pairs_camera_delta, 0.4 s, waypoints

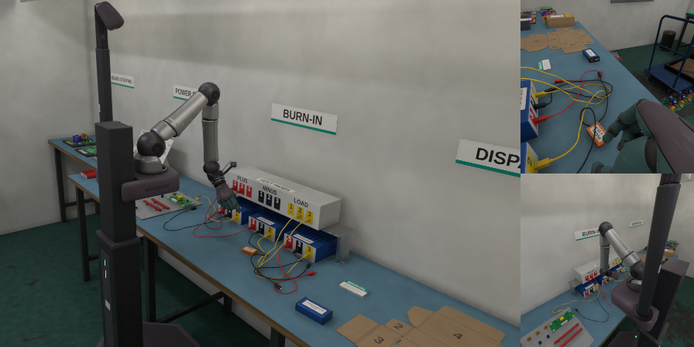R -102 162 1899, 53 80 29, 6 30 -95, 15, tips 15 26 124, 15 68 125, 6 44 74, -10 40 66, -21 39 60. Base. Camera 887, 5 -95 -29

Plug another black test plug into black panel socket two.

position x=+67 y=+68 z=-135 rotation rx=-1.5 ry=+25.5 rz=+7.9 grip=-1 thumb thumb_x=+0 thumb_y=+0 thumb_z=+0 index index_x=+0 index_y=+0 index_z=-1 middle middle_x=+0 middle_y=+0 middle_z=+0 ring ring_x=+0 ring_y=+0 ring_z=+0 little little_x=+0 little_y=+0 little_z=+0 | base forward=+0 left=+0 turn_left=+0.0
